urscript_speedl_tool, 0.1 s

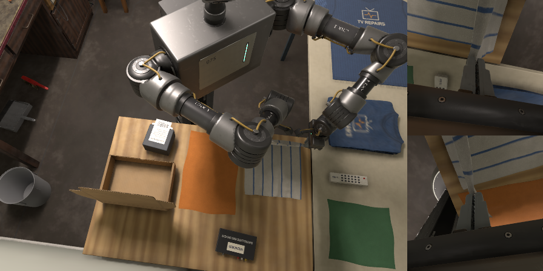R 247 1108 455, 0 100 0, -13 0 -99, 2. L 447 1124 435, -1 100 0, 13 0 99, 2. Base. Camera 1295, 1 92 39, 100 -1 0

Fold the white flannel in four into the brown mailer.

speedl(in_tool([-0.002, 0.147, 0.096, 0.00, 0.00, 0.00]), a=5) # right
rq_move(255) # right
speedl(in_tool([0.002, -0.140, 0.096, 0.00, 0.00, 0.00]), a=5) # left
rq_move(245) # left
set_base([0.000, 0.000, 0.00])
